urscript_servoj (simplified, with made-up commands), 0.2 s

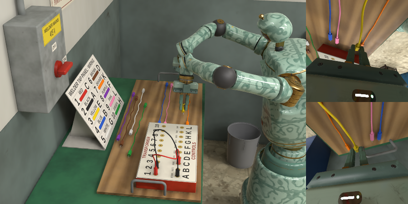R joints 124 21 -108 85 138 -122 14, 584 -175 87, 2 -38 -93, 100 -4 4, 14. L joints 127 24 -111 93 137 -114 20, 561 167 86, 4 31 -95, -99 -14 -8, 14. Torso joints 182. Base. Camera 509 1782 993, 11 -87 -48, -99 -13 1
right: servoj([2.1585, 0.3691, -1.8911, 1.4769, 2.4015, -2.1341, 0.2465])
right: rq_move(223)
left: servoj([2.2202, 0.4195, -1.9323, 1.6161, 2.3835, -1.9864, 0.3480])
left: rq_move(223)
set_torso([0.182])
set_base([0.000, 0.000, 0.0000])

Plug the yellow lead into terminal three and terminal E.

right: servoj([2.1575, 0.4254, -1.8085, 1.4811, 2.3881, -2.0559, 0.2273])
right: rq_move(255)
left: servoj([2.2380, 0.4816, -1.8678, 1.6887, 2.3496, -1.8782, 0.4139])
left: rq_move(255)
set_base([0.000, 0.000, -0.0001])
